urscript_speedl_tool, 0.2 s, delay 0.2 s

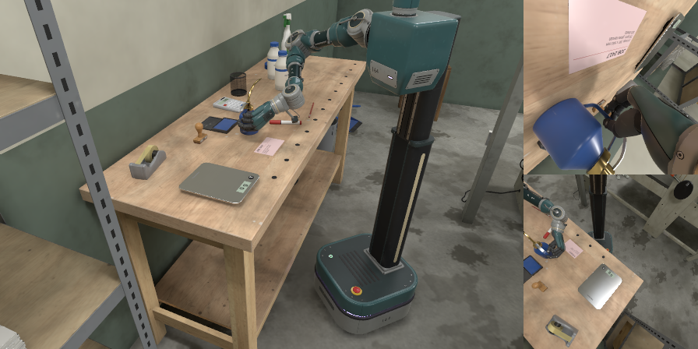R -86 620 1290, -85 24 47, -35 40 -85, 0, tips 16 40 124, 24 58 125, 6 51 124, -10 40 61, -21 40 55. Camera 1571, -1 56 83, 100 1 0

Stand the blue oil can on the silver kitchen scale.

speedl(in_tool([-0.100, -0.042, -0.027, 0.00, 0.00, 0.00]), a=5)
rq_move(255)
set_thumb([0.000, 0.000, 0.000])
set_index([-0.002, -0.006, -0.004])
set_middle([0.000, 0.000, 0.000])
set_ring([0.000, 0.005, -0.007])
set_little([-0.001, 0.002, -0.005])
